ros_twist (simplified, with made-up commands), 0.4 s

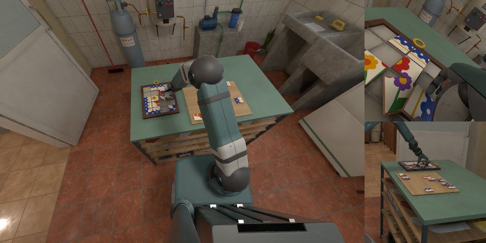R 639 254 24, -4 12 -99, 98 20 -2, 29, tips 16 17 109, 17 77 111, 7 45 65. Base. Camera 7 172 723, 50 -1 -87, -2 -100 0

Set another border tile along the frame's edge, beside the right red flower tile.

twist: {linear: {x: 0.048, y: 0.010, z: 0.030}, angular: {x: 0.00, y: -0.02, z: 0.00}}
gripper: {position: 0.014}
thumb: {thumb_x: 0.001, thumb_y: 0.003, thumb_z: 0.000}
index: {index_x: -0.001, index_y: -0.003, index_z: -0.002}
middle: {middle_x: 0.000, middle_y: 0.000, middle_z: 0.000}
cmd_vel: {linear: {x: 0.000, y: 0.000}, angular: {z: 0.000}}
